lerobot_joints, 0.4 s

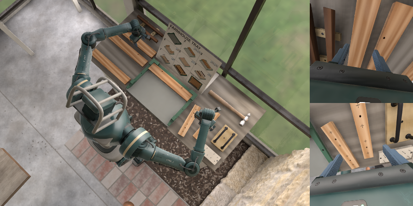R joints 47 65 -36 103 -104 108 27, 427 -390 123, -1 -1 -100, 1 -100 1, 110. L joints 94 41 -108 67 -81 76 -65, 579 313 75, 3 -1 -100, -100 -1 -3, 64. Torso joints 407. Base. Camera 48 -475 1744, 16 23 -96, 69 -73 -6
{"right_j1.pos": 47.0, "right_j2.pos": 64.9, "right_j3.pos": -35.5, "right_j4.pos": 103.0, "right_j5.pos": -104.1, "right_j6.pos": 108.0, "right_j7.pos": 27.0, "right_grip.pos": 100, "left_j1.pos": 94.5, "left_j2.pos": 40.7, "left_j3.pos": -108.3, "left_j4.pos": 66.6, "left_j5.pos": -80.9, "left_j6.pos": 75.6, "left_j7.pos": -65.1, "left_grip.pos": 58, "t1.pos": 406.8, "forward.pos": 0.0, "left.pos": 0.0, "turn_left.pos": 0.0}

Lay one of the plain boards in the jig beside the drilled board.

{"right_j1.pos": 47.0, "right_j2.pos": 64.9, "right_j3.pos": -35.5, "right_j4.pos": 103.1, "right_j5.pos": -104.1, "right_j6.pos": 108.0, "right_j7.pos": 27.0, "right_grip.pos": 100, "left_j1.pos": 89.9, "left_j2.pos": 40.2, "left_j3.pos": -107.4, "left_j4.pos": 54.7, "left_j5.pos": -79.3, "left_j6.pos": 75.4, "left_j7.pos": -76.3, "left_grip.pos": 58, "t1.pos": 406.9, "forward.pos": 0.1, "left.pos": 0.0, "turn_left.pos": 0.0}
